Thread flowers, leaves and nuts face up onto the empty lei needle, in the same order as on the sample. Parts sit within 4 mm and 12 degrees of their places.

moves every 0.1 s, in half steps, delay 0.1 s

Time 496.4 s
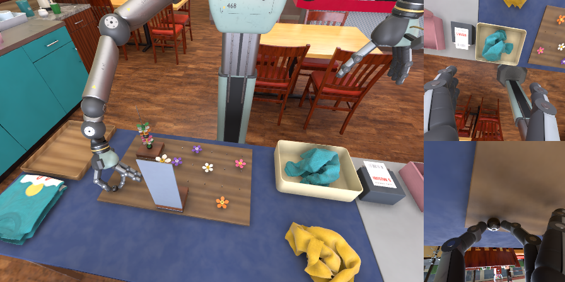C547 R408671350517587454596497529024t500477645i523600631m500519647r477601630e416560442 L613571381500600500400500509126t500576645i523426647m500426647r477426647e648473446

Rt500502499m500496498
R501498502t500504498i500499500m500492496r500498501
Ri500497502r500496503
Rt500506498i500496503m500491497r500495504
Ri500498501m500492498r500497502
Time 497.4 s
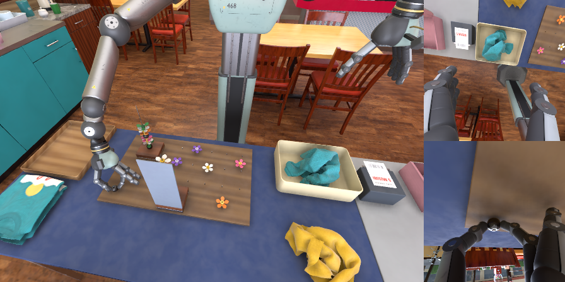C547 R407671349517587454596497529021t500479645i523593637m500517647r477590639e416560442 L613571381500600500400500509126t500576645i523426647m500426647r477426647e648473446

R502460505
R508442514e466450518
R516430526499498498500
R523418536
R526410539500496500500
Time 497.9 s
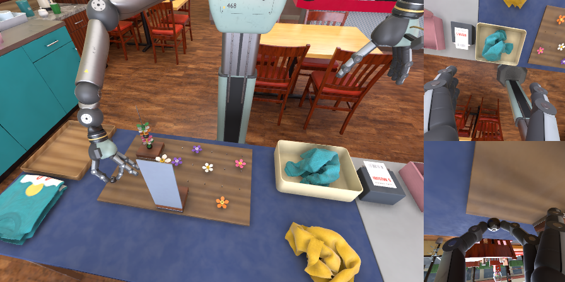C547 R410657353517587454596497529021t500479645i523594636m500517647r477590639e407550447 L613571381500600500400500509126t500576645i523426647m500426647r477426647e648473446

R527406540
R528408542502496499500
R525408541502496499500
R525408541502496499500e478460552
R528408542500496500500e480462549
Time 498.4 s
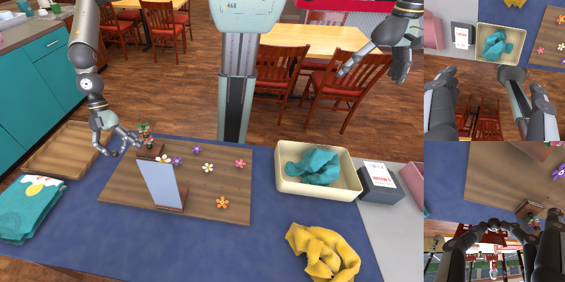C547 R416632365518587455595497532021t500479645i523594636m500517647r477590639e396536464 L613571381500600500400500509126t500576645i523426647m500426647r477426647e648473446

R529408544499496498500
R527414549501496497500
R527422560502496499500
R528432571
R529444582500498500500
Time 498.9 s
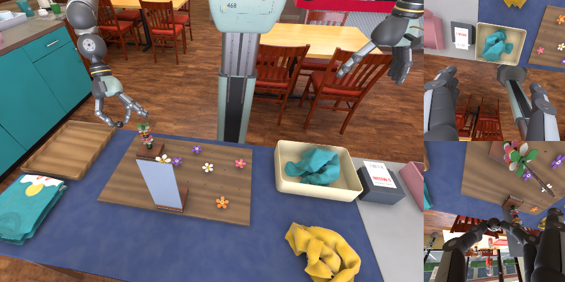C547 R424609379520587455594497535021t500479645i523594636m500517647r477590639e391529480 L613571381500600500400500509126t500576645i523426647m500426647r477426647e648473446

R527462589
R525476588502498499500
R522484567
R521492541500498500500
R518500511
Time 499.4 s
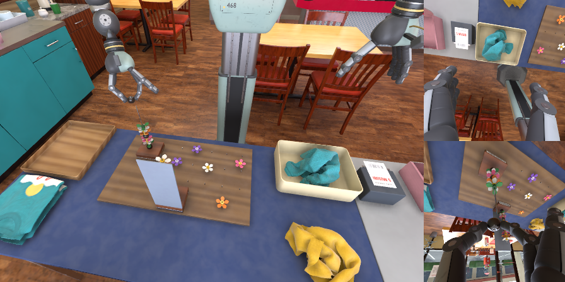C547 R430601400520587455593497536021t500479645i523594636m500517647r477590639e390531501 L613570381500600499400500509126t500576645i523426647m500426647r477426647e648473446

R512504488
R508504488
hold
hold
hold
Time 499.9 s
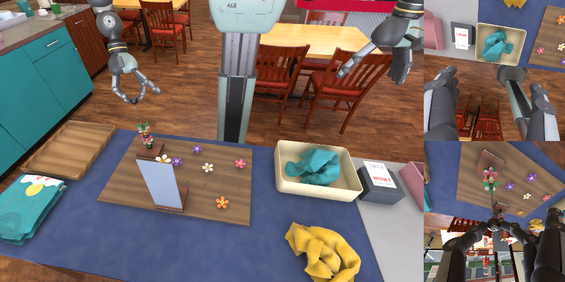C547 R432602399520587456593497537021t500479645i523594636m500517647r477590639e390531500 L613571381500600500400500509126t500576645i523426647m500426647r477426647e648473446

hold
hold
hold
hold
R501498502
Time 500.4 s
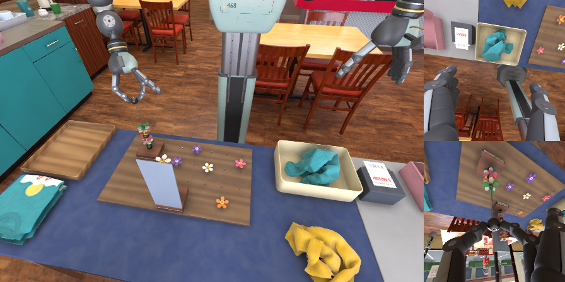C547 R432602399521587456593497537021t500479645i523594636m500517647r477590639e390531500 L613571381500600500400500509126t500576645i523426647m500426647r477426647e648473446

hold
hold
R501504502
R500512500
R500514500
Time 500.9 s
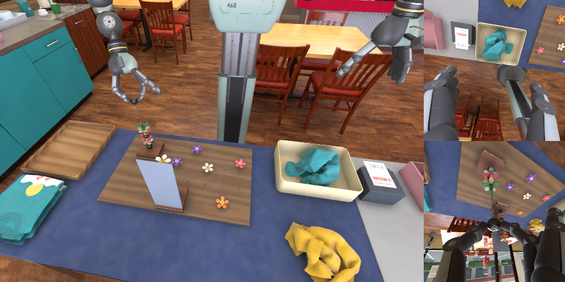C547 R432603399521587456593497537021t500479645i523594636m500517647r477590639e390531500 L613571381500600499400500509126t500576645i523426647m500426647r477426647e648473446

R501514502
R502512504
R502514504
R502530504
R501548502
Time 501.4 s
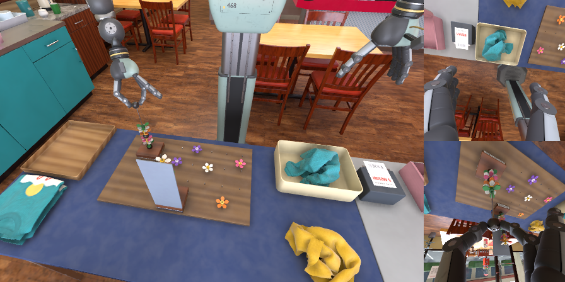C547 R432608399521587456593497537021t500479645i523594636m500517647r477590639e390531499 L613571381500600500400500509126t500576645i523426647m500426647r477426647e648473446

R501562502
R501570502500500500500
R501562502
R500550504
R500534504
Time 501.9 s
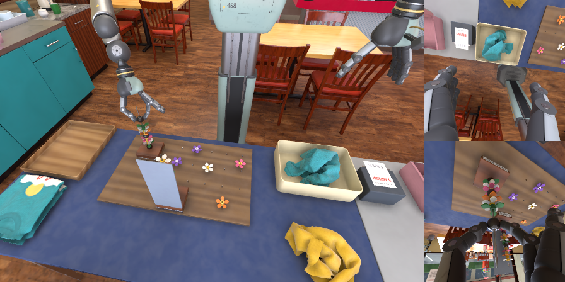C547 R432625399521587456593496537021t500479645i523594636m500517647r477590639e390533495 L613571381500600500400500509126t500576645i523426647m500426647r477426647e648473446

R502520504
R503508503
hold
R501498502
hold
Rt500504499i500499500m500494498r500503498
Rt500501500i500499500m500498500r500501499
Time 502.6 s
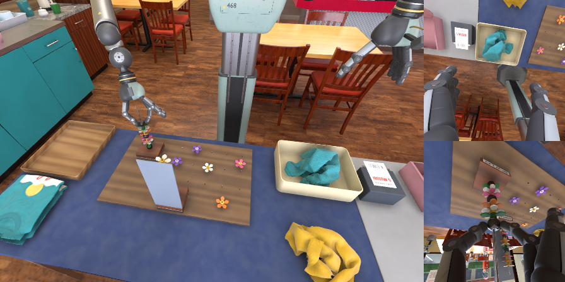C547 R432630399521587456593496537021t500479645i523594636m500517647r477590639e390533494 L613571381500600500400500509126t500576645i523426647m500426647r477426647e648473446

R501500502t500499500i500501500m500501500r500501500
Ri500501500
Rt500499500i500500501m500501500r500499501
Rt500499500i500500501r500499501
R501496502t500496500m500503500
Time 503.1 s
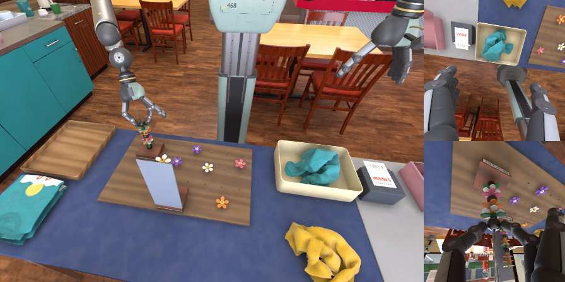C547 R432630399521587456593496537024t500477645i523594636m500519647r477590639e390533494 L613571381500600500400500509126t500576645i523426647m500426647r477426647e648473446

R499484507t500493500i500503498m500507500r500504497
R497472517t500491500i500507495m500510500r500506495
R500472538500502500500t500494500i500507494r500505496
R509482558i500505495m500505499r500510492e505504555
R543500555501506502500i500504496r500510492e504506527
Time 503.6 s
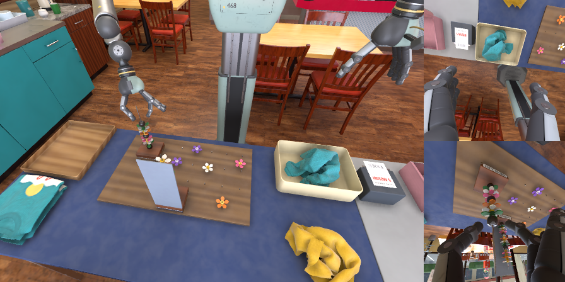C547 R432625404520587456593496536041t500470645i523598633m500528647r477591638e390533500 L613571381500600500400500509126t500576645i523426647m500426647r477426647e648473446

R578516535501508502500i500503498
R598528508502506499500i500505495r500507494
R602536487502504499500i500504496r500504496e502504389
R600538474i500503497r500503497e510502368
R597536471i500502498r500502498e523510367
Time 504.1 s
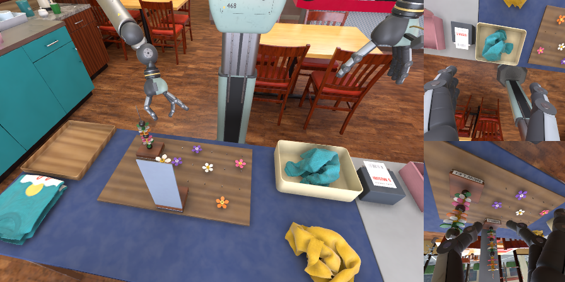C547 R454632408517588456595497531043t500469645i523601630m500529646r477601631e390534490 L613571381500600500400500509126t500576645i523426647m500426647r477426647e648473446

R600536474e535520365
R599536477499502498500e548524370
R600536474r500504496
R599536472
R595536472500500500500
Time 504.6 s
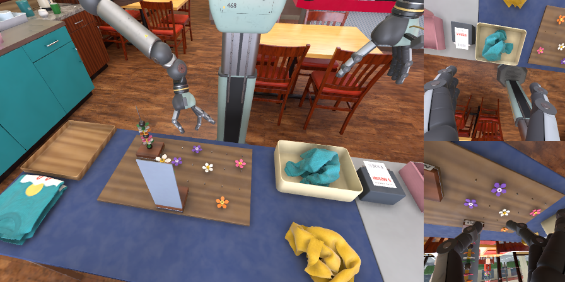C547 R481642401517588456595497530043t500469645i523602629m500529646r477600631e401540454 L613570381500600499400500509126t500576645i523426647m500426647r477426647e648473446

R597538471r500502498
R598536473e591538415
R598536473500502500500e595538424
R596536474e595542439
R598536473e596544450
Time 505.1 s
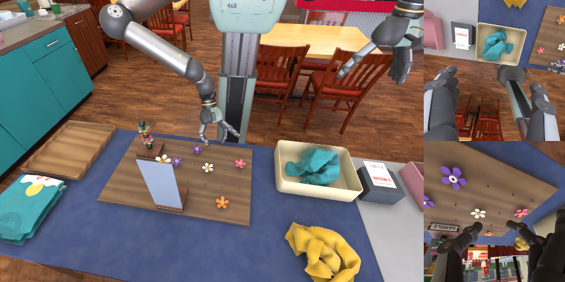C547 R508653392516588456596497529043t500469645i523602629m500529646r477599632e425551429 L614571381500600500400500509126t500576645i523426647m500426647r477426647e648473446

R594536475e596542460
R588534475e590538470
R567526483500502500500e569528482
R543516489e546518490
R522508494
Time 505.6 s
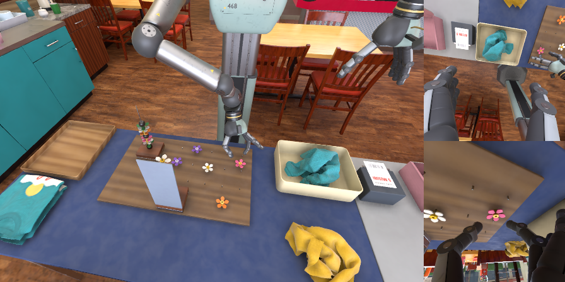C547 R531662385516588456596497528043t500469645i523602629m500529646r477599632e449561419 L614571381499600500400499509126t500576645i523426647m500426647r477426647e648473446

R504500500499500498500
hold
R496498502
hold
hold
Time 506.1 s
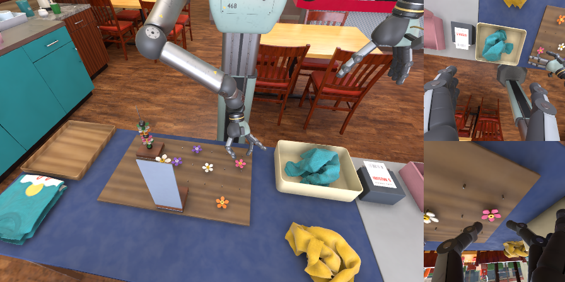C547 R533663385516588456596496528043t500469645i523602629m500529646r477599632e452563419 L614571381499600500400500509126t500576645i523426647m500426647r477426647e648473446

hold
hold
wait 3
R496500502
hold
hold
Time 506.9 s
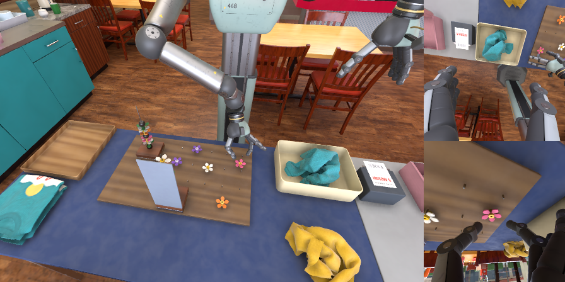C547 R533663385516588456596497528043t500469645i523602629m500529646r477599632e452563419 L614571381499600500400499509126t500576645i523426647m500426647r477426647e648473446

hold
R495512498
R493526494
R493528494
R495524498
R496522500
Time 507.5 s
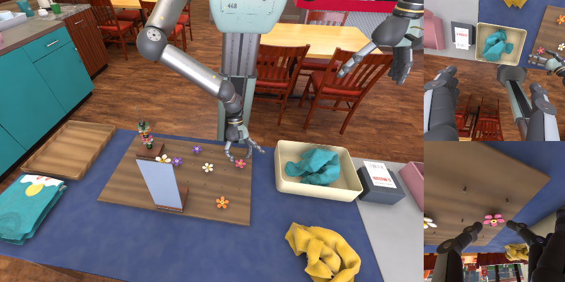C547 R532668383516588455596497528043t500469645i523602629m500529646r477599632e452565420 L614571381499600500400499509126t500576645i523426647m500426647r477426647e648473446

R498518501
R498510501500500500500
hold
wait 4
Rt500504499m500497500
R501498502t500506499m500496500
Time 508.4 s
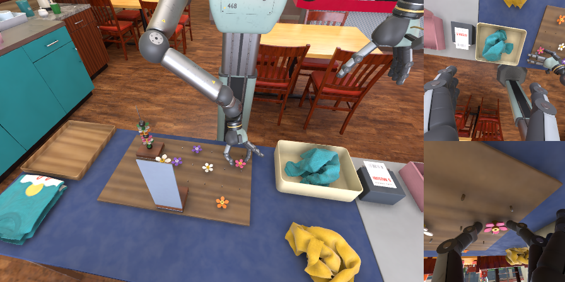C547 R531672383516588456596497528043t500469645i523602629m500529646r477599632e453567420 L614571381499600500400499509126t500576645i523426647m500426647r477426647e648473446

Rm500496500
Rt500505500m500496500
Rt500504500m500496500
Rt500504500m500496500
Rt500504500m500496500
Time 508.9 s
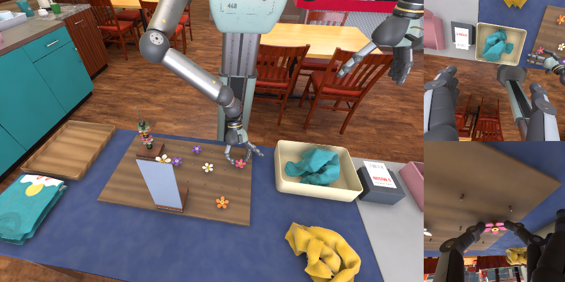C547 R532672383516588456596497528031t500475645i523602629m500524646r477599632e453567420 L614571381499600500400499509126t500576645i523426647m500426647r477426647e648473446

Rt500502499i500499501m500496499
Rt500502499i500497503r500500499
Rt500503499i500496504m500494498r500499501
Ri500495504r500498501
Ri500494505m500495499r500499500
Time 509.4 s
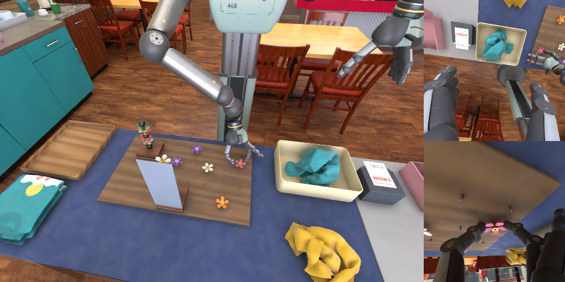C547 R532672383516588456596497528029t500476645i523600632m500523646r477597634e453567420 L614571381499600500400499509126t500576645i523426647m500426647r477426647e648473446

R498496501i500494504
R496480502i500494504r500495503
R491460504e486476493
R474448510
R455446516500498500500
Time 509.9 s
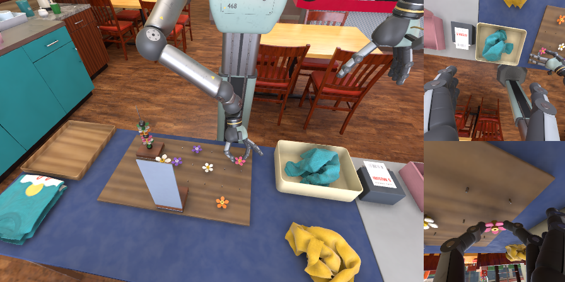C547 R530666383516588456596497528028t500476645i523592637m500522646r477592637e452564420 L614571381499600500400499509126t500576645i523426647m500426647r477426647e648473446

R437440520
R428434524500496500500e423450520
R424432526t500504499i500499501r500499501e419446526
R424434526500498500500i500498501m500495499r500498502e421448534
R424434526500498500500i500497502m500494499r500497502e424446541
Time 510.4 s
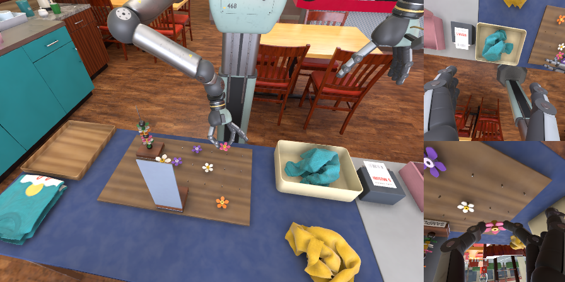C547 R512649389517588456595497531028t500477645i523591638m500522646r477591638e432552424 L614571381499600500400499509126t500576645i523426647m500426647r477426647e648473446

R426434525500498500500t500504499i500497502r500497502e428448549
R424434526500496500500r500497502e425450561
R424434526e428450568
R422434527500498500500
R422434527501498502500t500505499i500499501
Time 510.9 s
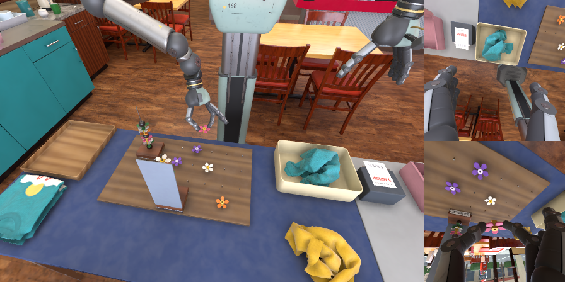C547 R491631396519588456594496533027t500477645i523588640m500522647r477588640e411537440 L614571381499600500400499509126t500576645i523426647m500426647r477426647e648473446

R421432525501498502500
R425436523500498500500
R422438522500498500500
R418444522
R413450518501498502500
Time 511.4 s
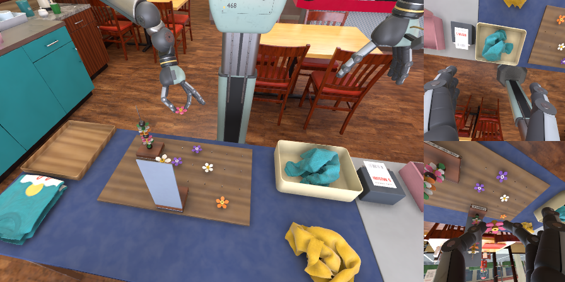C547 R469613402520588457594496535026t500478644i523587641m500522647r477587641e394529468 L613571381499600500400499509126t500576645i523426647m500426647r477426647e648473446

R406456515
R402464512500498500500
R400472508
R404480507
R411482503501500502500
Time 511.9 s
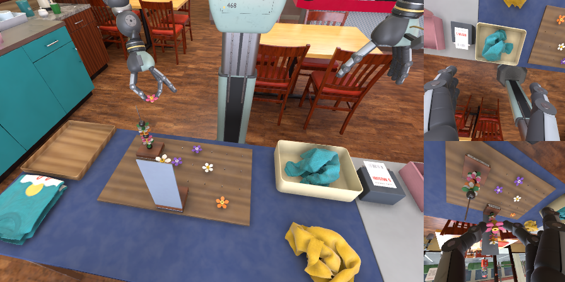C547 R443603405521588457593496537026t500478644i523587641m500522647r477587641e390531497 L613570381499600500400500509126t500576645i523426647m500426647r477426647e648473446

R434488495
R461496487
R486500480
R502504479
R506504489
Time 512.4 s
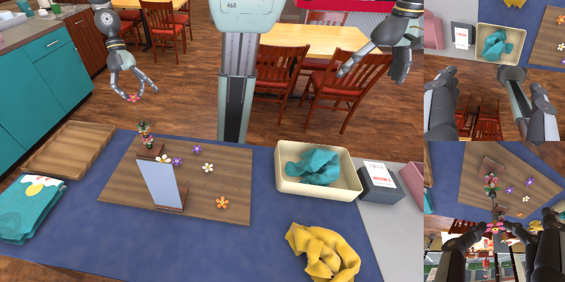C547 R430602402521588458593496537026t500478644i523587641m500522647r477587641e390531503 L613571381500600500400500509126t500576645i523426647m500426647r477426647e648473446

Rt500503499m500493498r500499500
hold
hold
hold
hold
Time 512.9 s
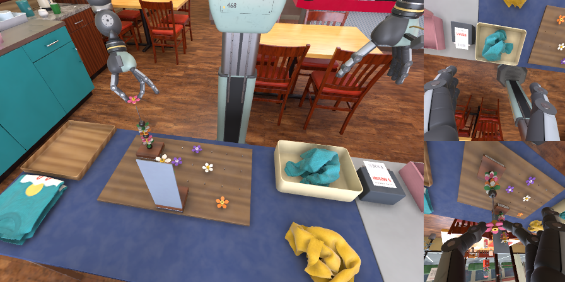C547 R431602401520588458593496537026t500478644i523587641m500521646r477586641e390531501 L613570381500600499400500509126t500576645i523426647m500426647r477426647e648473446

R503498501
R504498500
hold
hold
hold
hold
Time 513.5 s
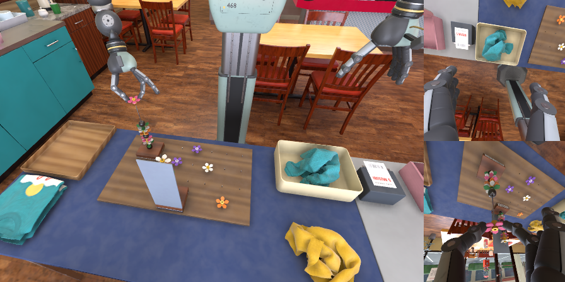C547 R431602400520588458593496537026t500478644i523587641m500521646r477586641e390531500 L613571381500600500400500509126t500576645i523426647m500426647r477426647e648473446

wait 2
R502506504
R502512504
R501514502
R503514501
R503514501500498500500
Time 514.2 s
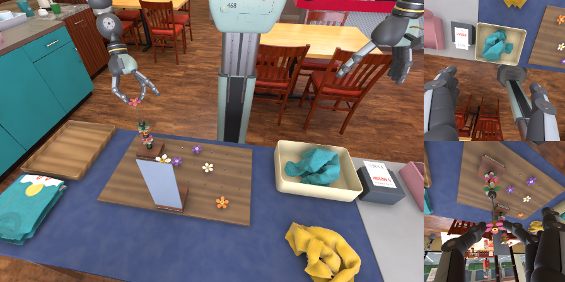C547 R431605401520588458593496537026t500478644i523587641m500521646r477586641e390531500 L613571381500600500400500509126t500576645i523426647m500426647r477426647e648473446

R501516502500494500500
R499526503500484500500
R498536501498474501500
R496542500498468501500
R496544500500466500500
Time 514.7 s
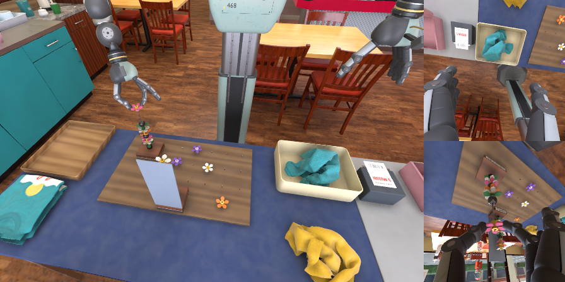C547 R431612400525588460588497547026t500478644i523587641m500521646r477586641e390531499 L613571381500600500400500509126t500576645i523426647m500426647r477426647e648473446

R497542499500468500500
R500538500500472500500
R501528502500484500500
R502520504
R502508504
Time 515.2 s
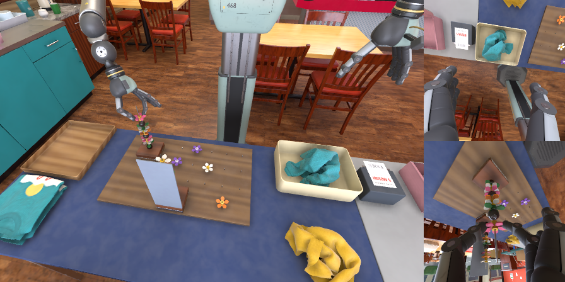C547 R430623400535588468573496569026t500478644i523587641m500521646r477586641e390532492 L613571381500600500400500509126t500576645i523426647m500426647r477426647e648473446

hold
R501498502
hold
Rt500503500m500496499
Rt500501500m500499500
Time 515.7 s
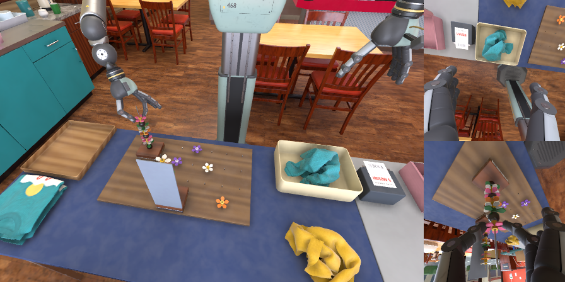C547 R430624400535588468573496569026t500478644i523587641m500521646r477586641e390532492 L613571381500600500400500509126t500576645i523426647m500426647r477426647e648473446

R501500502t500499500m500501500
hold
Rt500499500m500501500
Rt500499500m500501500
R502496504t500497500m500503500
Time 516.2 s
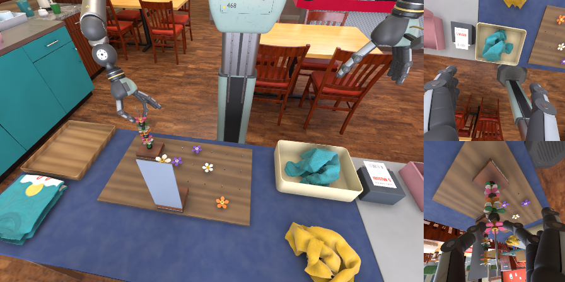C547 R430625400535588468573496568029t500476645i523587641m500523647r477586641e390532492 L613571381500600500400500509126t500576645i523426647m500426647r477426647e648473446

R498486505t500493500i500505497m500506500r500505497
R495474509i500510493r500510494
R497472517i500511492r500513491
R507476516i500510492r500510493
R541486494500502500500i500507494r500507494
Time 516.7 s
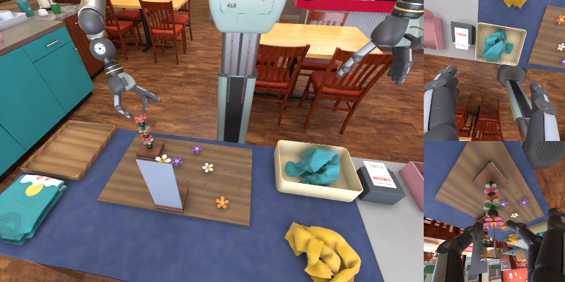C547 R430620402535588468573497568041t500470645i523596634m500529647r477596634e390532495 L613571381500600500400500509126t500576645i523426647m500426647r477426647e648473446

R575496466r500505496
R590502452500504500500i500503498
R594504450
R590508452500504500500
R588512453500504500500e522500404
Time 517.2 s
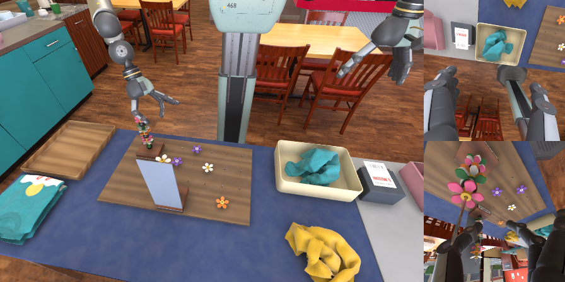C547 R450620392534588467575496566042t500469645i523603629m500529647r477603629e391532481 L613571381500600500400500509126t500576645i523426647m500426647r477426647e648473446

R581522452500506500500
R579532446497508499500
R570544446499508498500
R565552444500506500500
R562552443498506501500
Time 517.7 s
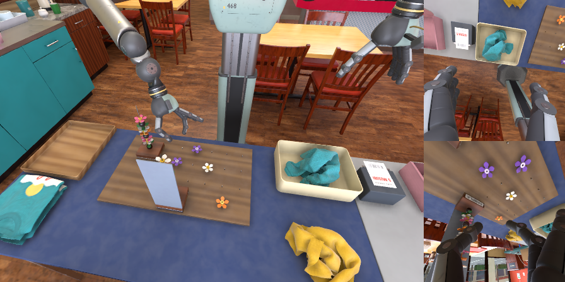C547 R472629377532588465579496562042t500469645i523603629m500529647r477603629e400535456 L613571381500600499400500509126t500576645i523426647m500426647r477426647e648473446

R562550443
R562552443500504500500
R559550442e570532431
R559550442e574530435
R559552442
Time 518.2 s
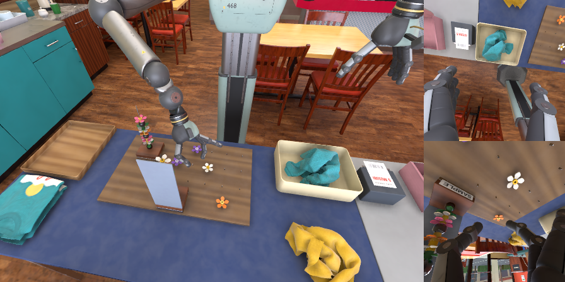C547 R489644360530588464581496559042t500469645i523603629m500529647r477603629e416545435 L614570381500600499400500509126t500576645i523426647m500426647r477426647e648473446

R562554443498502501500
R560550444
R556548446499502498500
R555546448
R542536461
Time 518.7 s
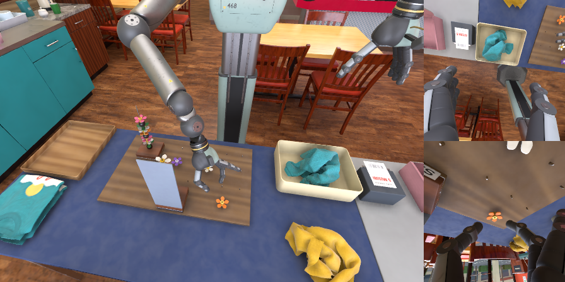C547 R506659344530588464581496558042t500469645i523603629m500529647r477603629e439556422 L614571381500600499400500509126t500576645i523426647m500426647r477426647e648473446

R528522474
R512510488
hold
hold
hold
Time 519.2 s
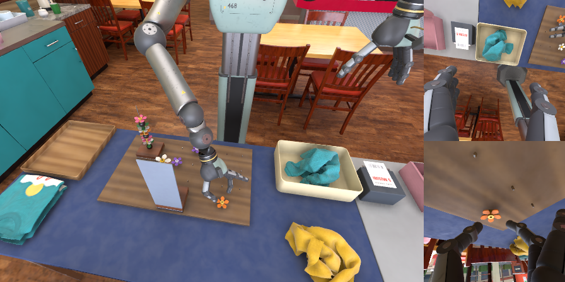C547 R511663338530588464581496558042t500469645i523603629m500529647r477603629e451561418 L614571381499600500400499509126t500576645i523426647m500426647r477426647e648473446

hold
hold
hold
R497498503
hold
hold
